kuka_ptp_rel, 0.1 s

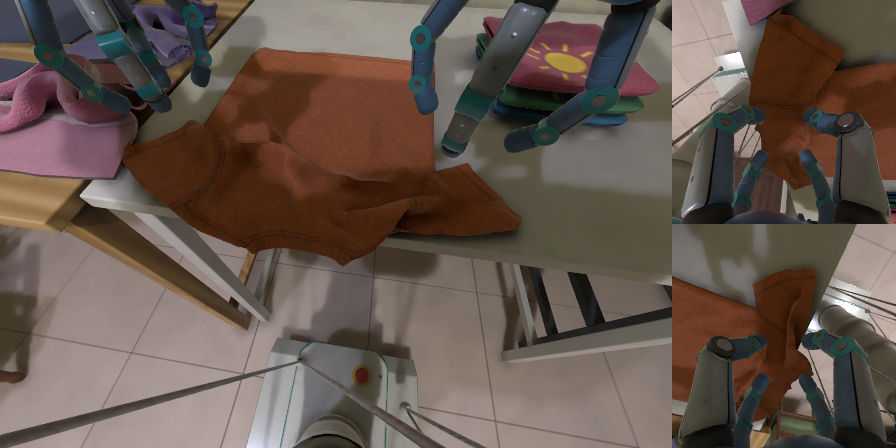R joints 80 36 -76 121 -100 84 128, 324 -64 114, 1 5 -100, -89 45 2, 52, tips 0 -33 123, 33 0 123, 0 33 123, -33 0 123. L joints 85 67 -94 124 -82 61 105, 346 202 104, -13 -19 -97, 80 56 -22, 56, tips 0 35 123, 35 0 124, 0 -35 123, -34 0 123. Torso joints 409. Base. Head 9 57. Camera 146 10 227, 53 8 -84, 15 -99 0

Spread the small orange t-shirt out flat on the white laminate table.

R: PTP_REL {A1 -0.42, A2 -0.37, A3 -0.36, A4 0.08, A5 -0.41, A6 0.12, A7 1.61}
R: GRIP(52.4)
L: PTP_REL {A1 0.05, A2 0.29, A3 -0.40, A4 0.06, A5 -1.24, A6 0.69, A7 -1.49}
L: GRIP(55.8)
